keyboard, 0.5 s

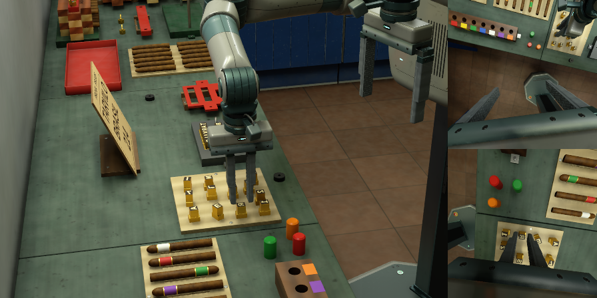R 14 854 1359, 0 100 0, -99 0 -17, 26. L 294 596 1264, 0 100 0, -51 0 86, 128. Base. Camera 921, -1 48 88, 100 3 0

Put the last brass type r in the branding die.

R> f25
